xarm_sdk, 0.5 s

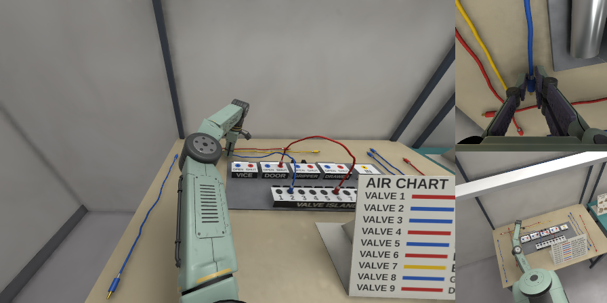R 922 16 35, 4 18 -98, -98 22 0, 14. Base. Camera 245 3 514, 82 2 -57, 3 -100 0
arm.set_servo_cartesian([922.4, 16.5, 35.3, -179.9, 10.8, -102.7])
arm.set_gripper_position(96)
base.move(0.0, 0.0, 0.0)

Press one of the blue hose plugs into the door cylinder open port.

arm.set_servo_cartesian([888.9, -23.8, 143.5, -179.8, -11.0, -95.4])
arm.set_gripper_position(0)
base.move(0.0, 0.1, 0.0)
